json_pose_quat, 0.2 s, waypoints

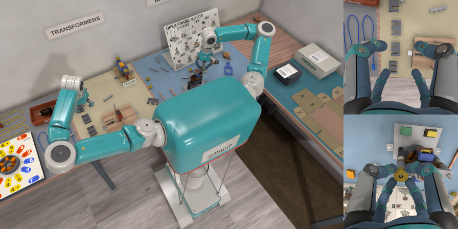R 369 -226 153, 1 1 -100, 60 80 1, 23, tips 0 -18 123, 18 0 123, 0 19 124, -19 0 124. L 374 461 230, 32 3 -95, 73 -64 22, 60, tips 0 37 123, 37 0 123, 0 -37 123, -37 0 123. Base. Camera -385 391 1128, 47 -26 -84, -47 -88 1
{"right": {"position": [0.369, -0.226, 0.153], "rotation": [0.002, 0.318, 0.948, 0.003], "gripper": 0.023, "thumb": [0.000, -0.018, 0.123], "index": [0.018, 0.000, 0.123], "middle": [0.000, 0.019, 0.124], "ring": [-0.019, 0.000, 0.124]}, "left": {"position": [0.374, 0.461, 0.230], "rotation": [0.052, 0.894, 0.419, 0.152], "gripper": 0.060, "thumb": [0.000, 0.037, 0.123], "index": [0.037, 0.000, 0.123], "middle": [0.000, -0.037, 0.123], "ring": [-0.037, 0.000, 0.123]}, "base": [0.000, 0.000, 0.000]}

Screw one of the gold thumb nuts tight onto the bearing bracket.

{"right": {"position": [0.368, -0.225, 0.152], "rotation": [-0.002, 0.508, 0.861, 0.005], "gripper": 0.007, "thumb": [0.000, -0.013, 0.123], "index": [0.013, 0.000, 0.123], "middle": [0.000, 0.018, 0.124], "ring": [-0.018, 0.000, 0.124]}, "left": {"thumb": [0.000, 0.038, 0.124]}}
